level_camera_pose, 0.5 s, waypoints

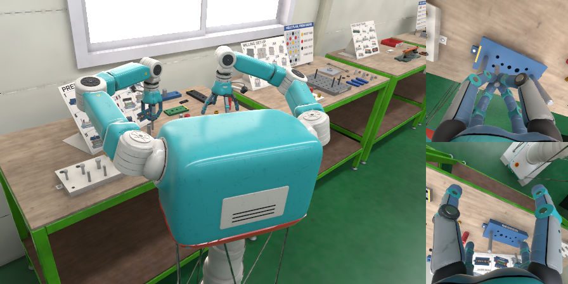R 71 575 1171, 0 100 0, -94 0 -35, 126, tips 0 -73 123, 72 0 123, 0 72 123, -72 0 123. L -205 645 1202, 0 100 0, -33 0 94, 4, tips 0 10 123, 10 0 123, 0 -8 123, -8 0 123. Base. Camera 801, 4 53 85, 100 -7 0
R518644543500600500406500465126t500500500i500500500m500500500r500500500 L449661550500600500467500594004t500500500i500500500m500500500r500500500 B500500500

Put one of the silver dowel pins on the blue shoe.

L449673551500600500467500594000t500485491i477502484m501520486r520502487
